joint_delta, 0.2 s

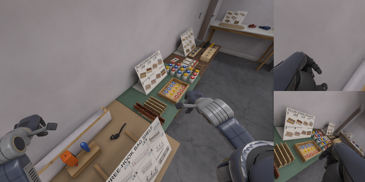R joints 98 49 -92 130 20 -75 43, 427 -343 1228, 25 -9 -96, 91 -33 27, 42, tips 15 8 125, 15 86 126, 6 44 74, -10 40 66, -21 39 59. L joints 42 7 -18 128 4 -82 -1, 436 342 1214, 24 9 -97, -91 -33 -26, 14, tips 15 -27 124, 15 -68 126, 6 -44 74, -10 -40 66, -22 -39 59. Torso joints 842. Base. Camera 112 -17 1706, 69 -14 -71, -20 -98 0

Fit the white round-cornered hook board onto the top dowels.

R514489478494484516497499t500501500i500500500m500500499r500500500l500500501 L500500500500500500500499t500500500i499500500m500501499r500500500l500500499
